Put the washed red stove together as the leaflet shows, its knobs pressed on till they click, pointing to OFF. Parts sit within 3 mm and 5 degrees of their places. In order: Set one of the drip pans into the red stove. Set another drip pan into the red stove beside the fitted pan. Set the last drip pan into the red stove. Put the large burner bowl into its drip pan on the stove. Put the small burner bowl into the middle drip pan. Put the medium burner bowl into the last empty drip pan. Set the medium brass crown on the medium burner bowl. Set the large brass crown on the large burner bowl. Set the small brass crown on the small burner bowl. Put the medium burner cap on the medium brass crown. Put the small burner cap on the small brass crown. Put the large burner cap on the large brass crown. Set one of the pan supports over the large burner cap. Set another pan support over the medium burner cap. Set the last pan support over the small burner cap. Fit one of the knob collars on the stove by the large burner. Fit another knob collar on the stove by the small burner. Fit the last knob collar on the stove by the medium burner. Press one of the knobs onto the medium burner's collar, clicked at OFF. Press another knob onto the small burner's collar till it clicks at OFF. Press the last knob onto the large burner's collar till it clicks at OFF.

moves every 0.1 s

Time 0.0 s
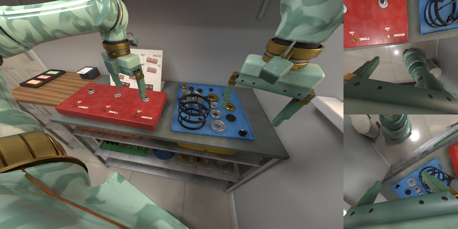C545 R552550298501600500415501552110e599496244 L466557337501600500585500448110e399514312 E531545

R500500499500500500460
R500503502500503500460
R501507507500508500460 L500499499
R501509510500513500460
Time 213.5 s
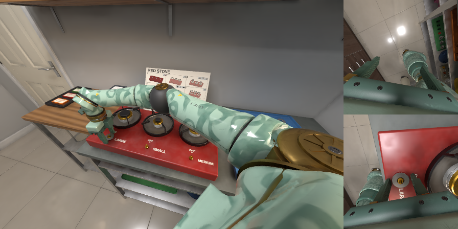C539 R427609336500600500510500599053e498545322 L388559224500600501576500565110e390516152 E459540

R501497500
R501491499
R503482500
R512473502
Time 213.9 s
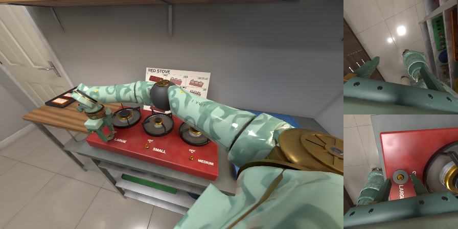C539 R428604336500600500510500599053e499542323 L388559224500600501576500565110e390516152 E459540

R523467504
R536469507
R547475510
R553486512
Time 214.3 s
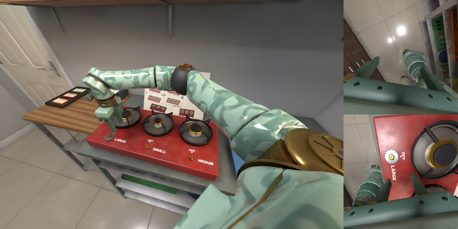C539 R444592339500600501511499599053e514534333 L388559224500600501576500565110e390516152 E459540

R555493512
R556498512
R556499512
R556500512
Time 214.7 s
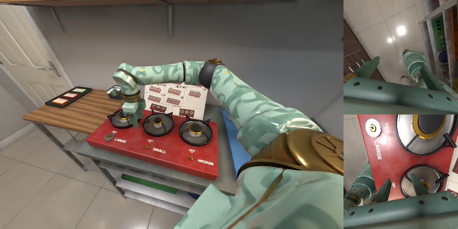C539 R467591345499600501511499599053e537533341 L388559224500600501576500565110e390516152 E459540

R556500513
R556500513
R556500513
R556501514
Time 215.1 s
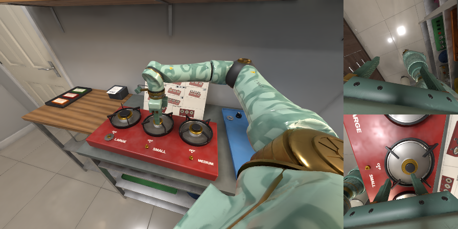C539 R491591350500600501511500599053e560533341 L388559224500600501576500565110e390516152 E459540

R555501514
R555500514
R555500514
R556500515
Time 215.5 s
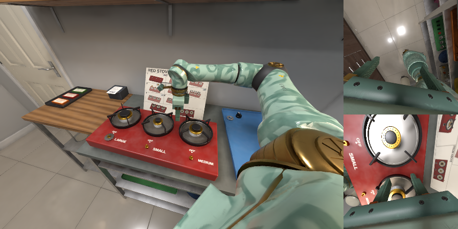C539 R511591355500600500511500599053e581534335 L388559224500600501576500565110e390516152 E459540

R555500515
R555500516500501500500
R555500516
R553500516
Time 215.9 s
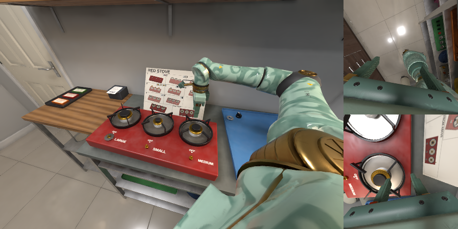C539 R537591363499600500511500599053e598537325 L388559224500600501576500565110e390516152 E459540

R553500517500500499500
R554502517
R554505517
R551511518
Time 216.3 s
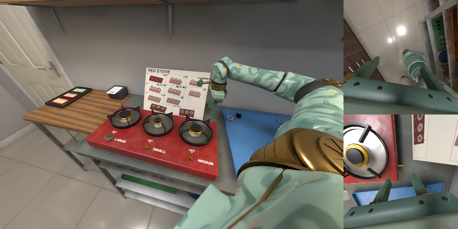C539 R560593370499600500511500599053e607539317 L388559224500600501576500565110e390516152 E459540

R550517518
R548521519
R548522519
R547522520
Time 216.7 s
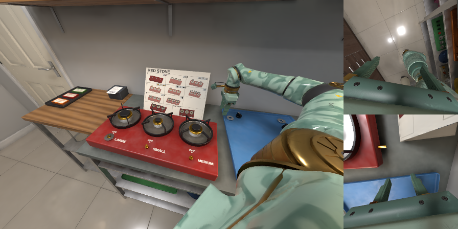C539 R580602378499600499511501599053e611540313 L388559224500600501576500565110e390516152 E459540

R545522521501501499500
R542522521
R538520520
R528514517
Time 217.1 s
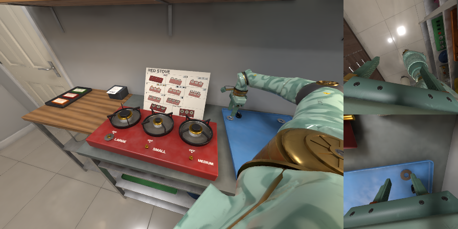C539 R596610385500600499512501599053e608540316 L388559224500600501576500565110e390516152 E459540

R519509512
R508504506
hold
hold
hold
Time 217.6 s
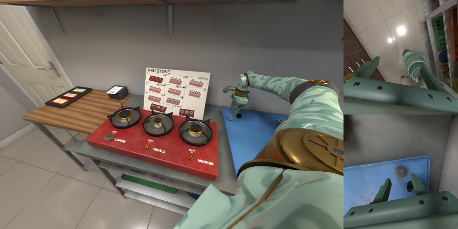C539 R601613389500600500512500599053e606541318 L388559224500600501576500565110e390516152 E459540

R500500500
hold
R500505500
R500513500
R500521500
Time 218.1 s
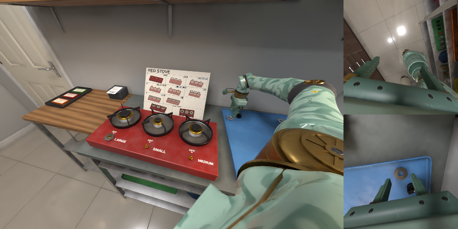C539 R601617389500600500512500599053e605541319 L388559224500600501576500565110e390516152 E459540

R500525500
R500522500
R501516500
R500508500
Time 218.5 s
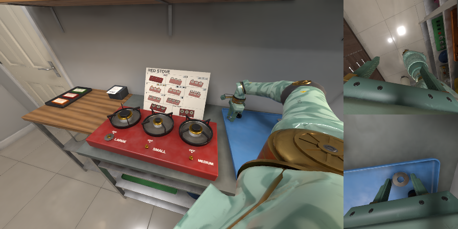C539 R601625389500600500512500599053e602542321 L388559224500600501576500565110e390516152 E459540

hold
R500500500
hold
R500500500500500500460
R500499500500500500460
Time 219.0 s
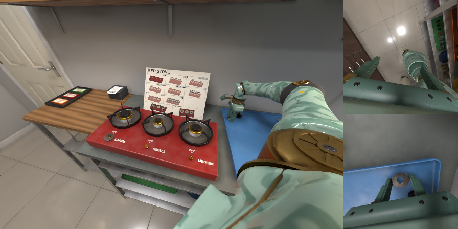C539 R601626389500600500512500599043e602543322 L388559224500600501576500565110e390516152 E459540

R500499499500500500460
R500499499500500500490
R500500500500500500490
R500495500500500500490
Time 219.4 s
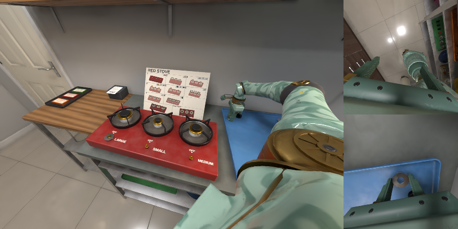C539 R601625389500600500512500599042e602543322 L388559224500600501576500565110e390516152 E459540

R500487500
R497475497
R491466494
R480465488500499500500
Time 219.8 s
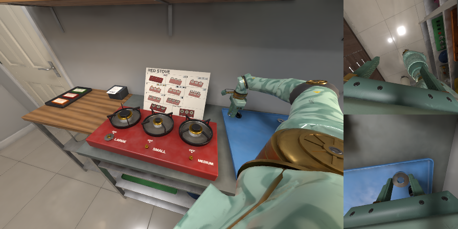C539 R598614387500600500512499599042e606541318 L388559224500600501576500565110e390516152 E459540

R467470481500498500500
R458474477499497501500
R456476475499496501500
R456477475499496500500
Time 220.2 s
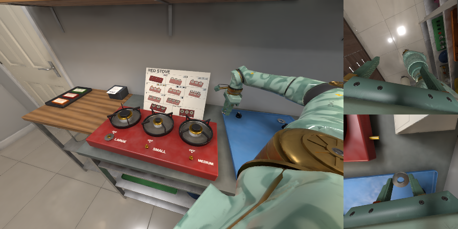C539 R581603378500600501507499600042e611539312 L388559224500600501576500565110e390516152 E459540

R455477475499496500500
R456477475499495501500
R455478475499495501500
R454482474499496500500
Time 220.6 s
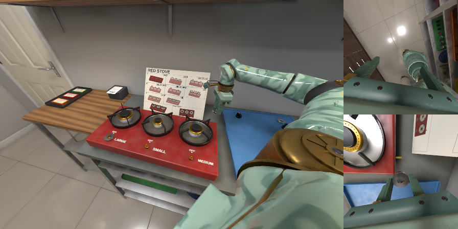C539 R563593368500600501501499600042e611538312 L388559224500600501576500565110e390516152 E459540

R453488474499496500500
R452493474499495500500
R450497475499495501500
R449500478499496501500
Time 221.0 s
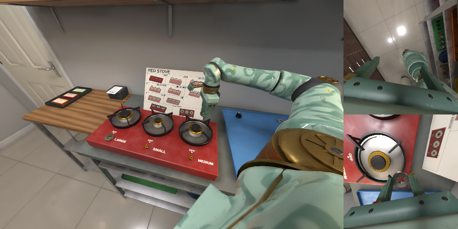C539 R542591358500600501494499600042e606538318 L388559224500600501576500565110e390516152 E459540

R447500482499496501500e472498526
R447500484500495500500e468495527
R448499484500495500500
R449500482500496501500
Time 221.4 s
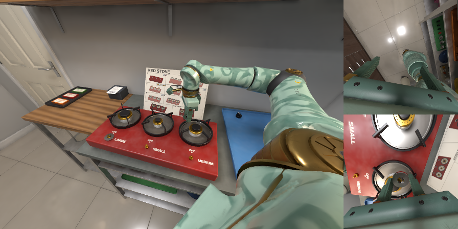C539 R520591351501600500488500599042e592537330 L388559224500600501576500565110e390516152 E459540

R449500479500496501500
R451499475500495501500
R452499472499495500500
R455500470499496500500
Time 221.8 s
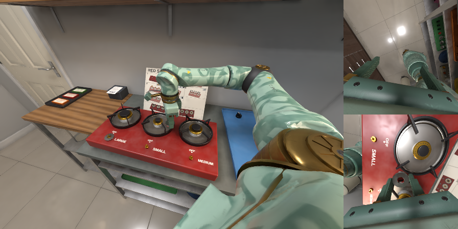C539 R499591340501600500481500598042e574537338 L388559224500600501576500565110e390516152 E459540

R457500468500496501500
R464502469500497501500
R473505473500498501500
R482509478
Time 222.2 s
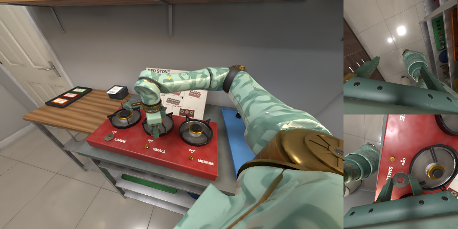C539 R485592328500600501477499597042e558538342 L388559224500600501576500565110e390516152 E459540

R489511482
R495509488
hold
R500501499
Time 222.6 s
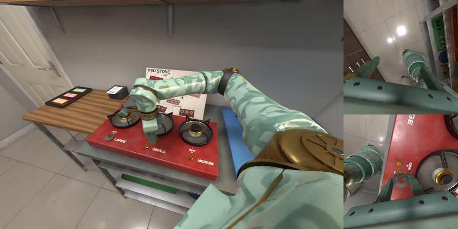C539 R483595324500600500477499597042e554540342 L388559224500600501576500565110e390516152 E459540

hold
hold
R496501499
R491503497
R486509496
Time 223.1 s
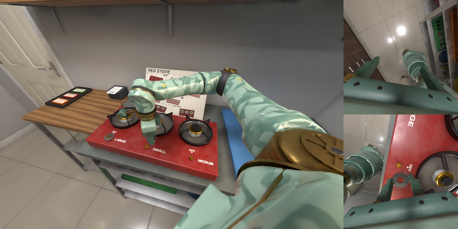C539 R481596323500600500477500597042e551540342 L388559224500600501576500565110e390516152 E459540

R482516496
R486519497
R494520498
R499516499
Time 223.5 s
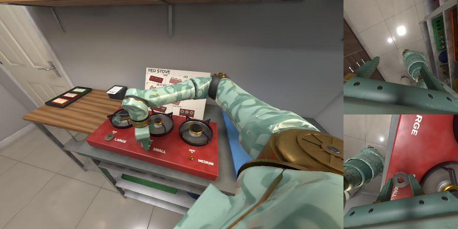C539 R476603322500600500477500597042e546545342 L388559224500600501576500565110e390516152 E459540

R501512500
R501509500
R501508500
R500505500
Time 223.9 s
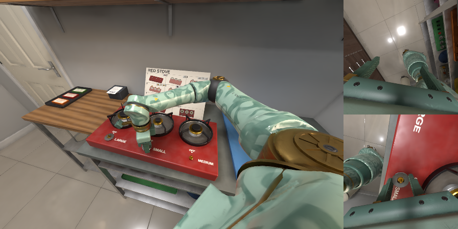C539 R476609322500600500477500597042e546547341 L388559224500600501576500565110e390516152 E459540

R500502500
hold
hold
R500500500
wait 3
R500500500500500500510
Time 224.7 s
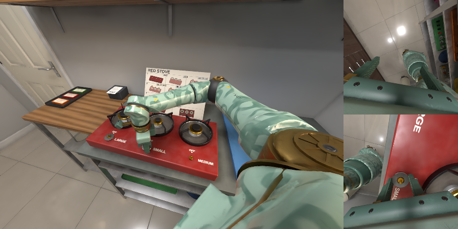C539 R475609322499600500477500597042e546547341 L388559224500600501576500565110e390516152 E459540

hold
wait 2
R501498500
R502490500
R503481501
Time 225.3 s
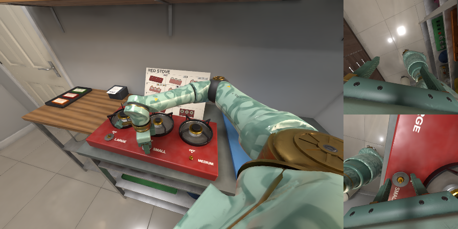C539 R476608322500600500477500597052e546547341 L388559224500600501576500565110e390516152 E459540

R508470506500501500500
R514462510500503500500
R519468514500505499500
R523479518499506499500
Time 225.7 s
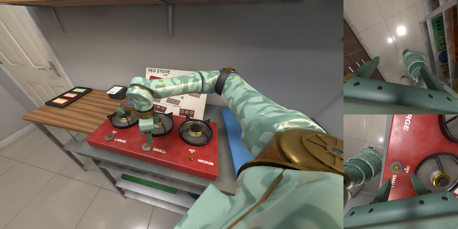C539 R480595325499600501480499598052e552539342 L388559224500600501576500565110e390516152 E459540

R531490525499508500500
R540496531500510500500
R546499533500512500500
R547499532500512499500
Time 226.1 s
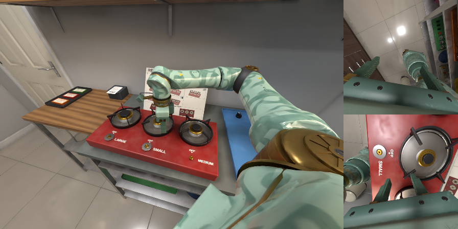C539 R497592338499600500495500600052e570538339 L388559224500600501576500565110e390516152 E459540

R549500530500512499500
R551500527501512499500
R553500523501512500500
R554499520500512500500
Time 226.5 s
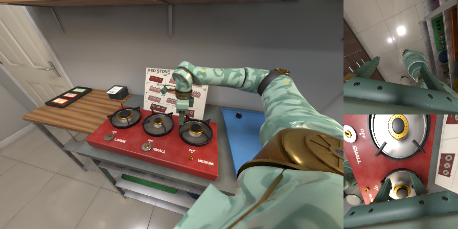C539 R518592350499600500513500599052e589538332 L388559224500600501576500565110e390516152 E459540

R555500518500512499500
R554500517500512499500
R555500518500512499500
R554499519500512500500
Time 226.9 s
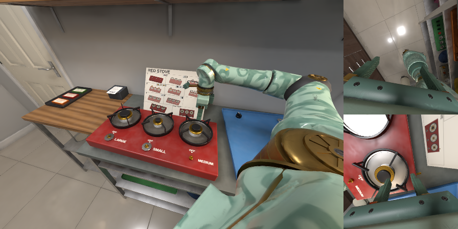C539 R541592358500600500530501595052e604538320 L388559224500600501576500565110e390516152 E459540

R554501520501512499500
R554503519501512499500
R553508519500512499500
R553513519500512500500e513502485
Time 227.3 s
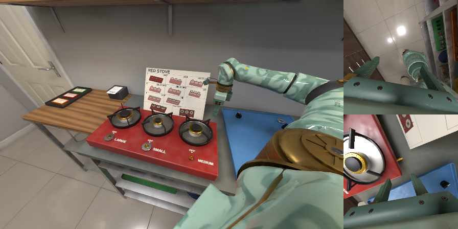C539 R564593366500600500547500588052e612538311 L388559224500600501576500565110e390516152 E459540

R550518518500512500500e509504488
R549521517500512499500e506504492
R550524517501512499500
R549524516501511499500
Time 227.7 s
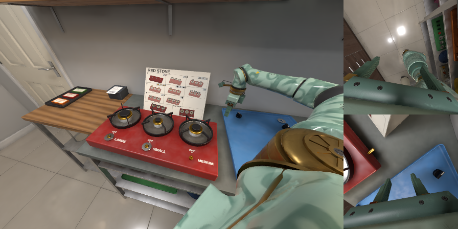C539 R586602373500600500562501579052e615539307 L388559224500600501576500565110e390516152 E459540

R548524515500509499500
R544522515500507500500
R534518512501504500500
R522512508
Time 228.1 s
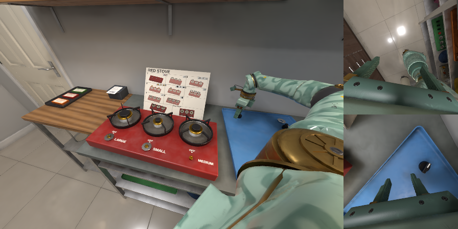C540 R604611379499600499570501571052e613540309 L388559224500600501576500565110e390516152 E459540

R512506504
hold
hold
hold
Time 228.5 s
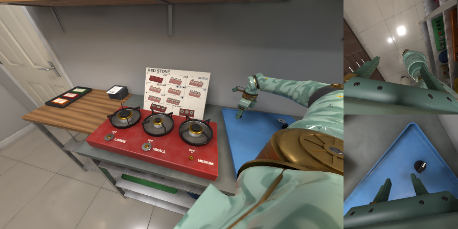C539 R607613380500600500570500572052e613540310 L388559224500600501576500565110e390516152 E459540

hold
hold
hold
R499500500
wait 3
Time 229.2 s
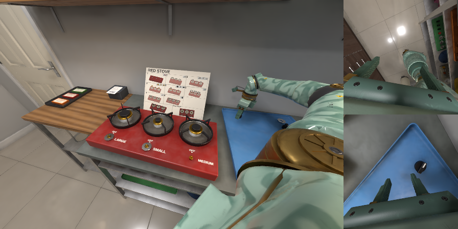C539 R607613380500600500570500572052e613540310 L388559224500600501576500565110e390516152 E459540

B499499500
B496496500
B491492500
B485488500
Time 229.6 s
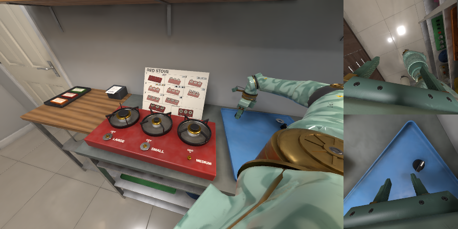C540 R607613380500600500570500572052e612540310 L388559224500600501576500565110e389516152 E459540

B480483500
B476479501
B472476501
B468473500
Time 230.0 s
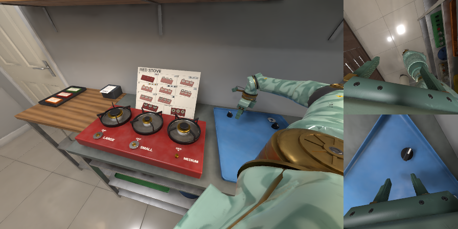C540 R607613380500600500570500572052e613540310 L388559224500600501576500565110e390516152 E459540

B466471500
B465470501
B463469501
B463468500
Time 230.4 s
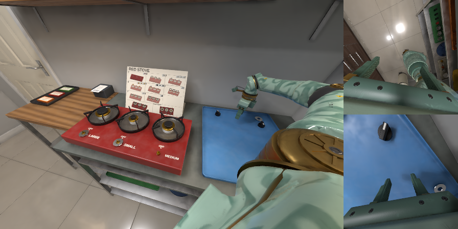C540 R607613380500600500570500572052e613540310 L388559224500600501576500565110e390516152 E459540

B464469500
B465470501
B467472501
B470474500
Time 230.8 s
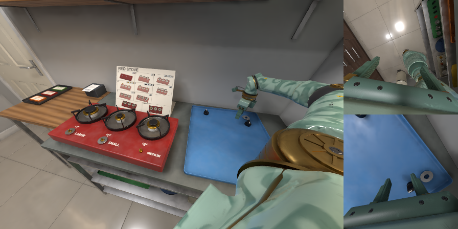C539 R607613380500600500570500572052e610540311 L388559224500600501576500565110e388516153 E459540

B474478500
B478481500
B482485501
B487489500
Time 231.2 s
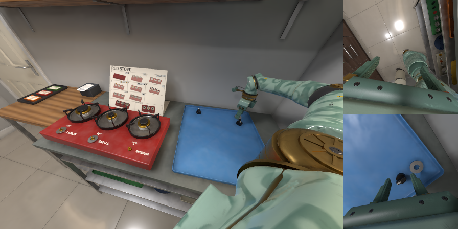C539 R607613380500600500570500572052e611540310 L388558224500600501576500565110e389516152 E459540

B493494500
hold
hold
hold
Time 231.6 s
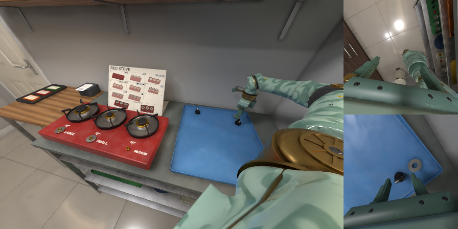C540 R607613380500600500570500572052e613540310 L388559224500600501576500565110e390516152 E459540

hold
hold
hold
hold
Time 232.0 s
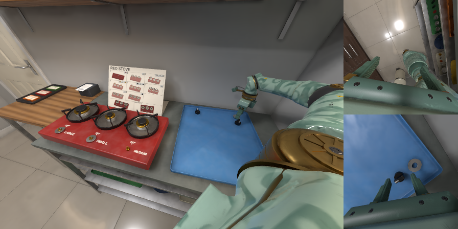C539 R607613380500600500570500572052e613540310 L388559224500600501576500565110e390516152 E459540

R503499506
R507499512
R511500518
R513500522
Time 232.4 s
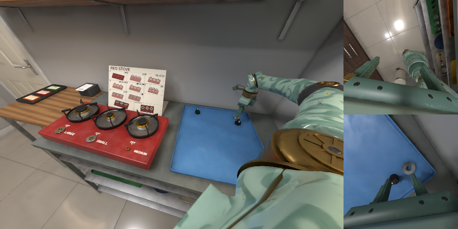C539 R610613386500600500570501572052e609540315 L388559224500600501576500565110e390516152 E459540

R511499520
R508499514
R505499507
hold
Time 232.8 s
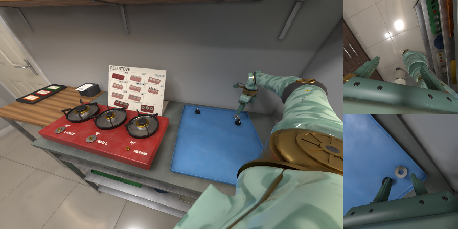C539 R613613391500600500570501572052e602541322 L388559224500600501576500565110e390516152 E459540

hold
R500500500
R500501500
R500508500
R499516500
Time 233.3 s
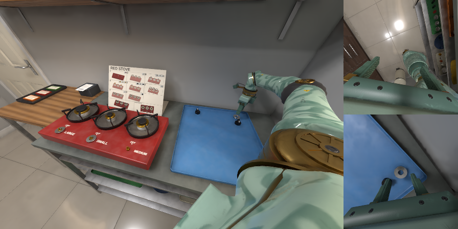C539 R613614391500600500570500572052e602542322 L388559224500600501576500565110e390516152 E459540

R499523501500501499500
R500524501
R500519500501500500500
R500513500
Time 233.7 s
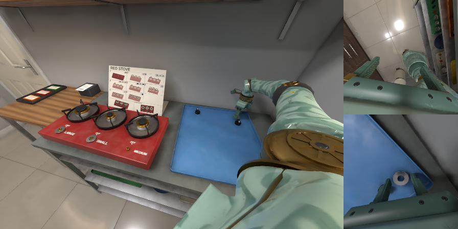C540 R613624392500600500570500571052e599545324 L388559224500600501576500565110e390516152 E459540

R501506500
hold
hold
R500499499500500500460
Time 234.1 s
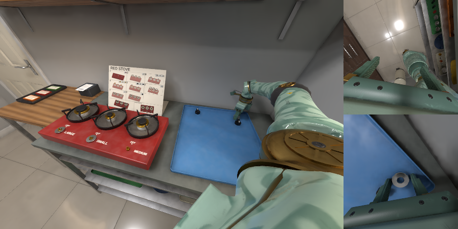C539 R613625392500600500570500571052e598545325 L388559224500600501576500565110e390516152 E459540

R500499499500500500460
R500500500500500500490
R500500500500500500490
R500498500500500500490
